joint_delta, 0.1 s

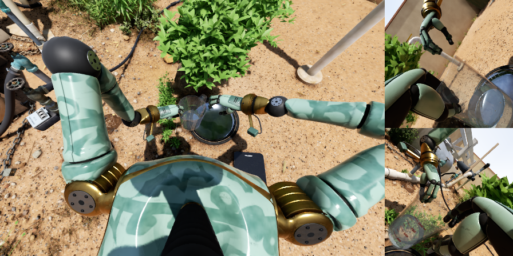R joints 129 49 35 126 -8 -3 -76, 360 -57 332, 14 31 -94, 38 86 34, 35, tips 13 16 104, 18 63 106, 3 63 105. L joints 126 10 -6 133 -61 66 -19, 355 90 271, 35 -28 -89, -42 81 -42, 0, tips 13 -30 104, 18 -42 105, 4 -43 106. Torso joints 51. Camera 109 6 766, 36 4 -93, 11 -99 0

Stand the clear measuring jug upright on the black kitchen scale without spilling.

R499501501500500500499501t500500500i500501500m500500500 L490454575489570485495500t505486495i499505498m499506497
